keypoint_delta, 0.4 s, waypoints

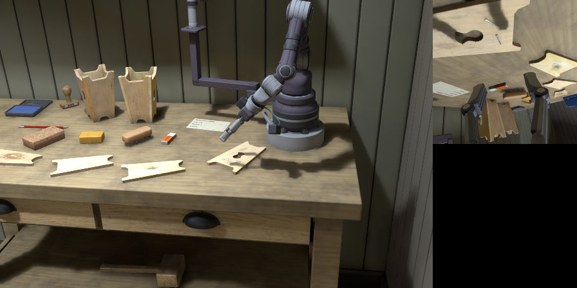R 13 554 1188, -56 77 29, -46 0 -89, 49. Camera 648, -2 44 90, 100 4 0

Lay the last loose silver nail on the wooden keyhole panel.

R500499500502500504498501496
